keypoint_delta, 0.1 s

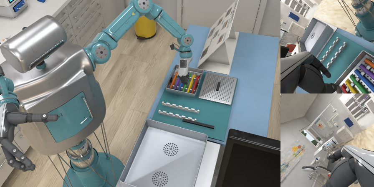R -271 527 344, 95 10 -30, -31 11 -94, 96, tips 15 -12 123, 21 106 124, 4 106 125. L 148 1112 1054, 28 96 7, 33 -16 93, 9, tips 15 -29 124, 15 -64 126, 6 -44 74. Base. Camera 1233, -7 75 66, 100 9 0

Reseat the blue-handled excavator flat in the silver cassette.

R500500500501499499500499500 L505510548477508501472506493t500500500i500499499m500500500 B500500500
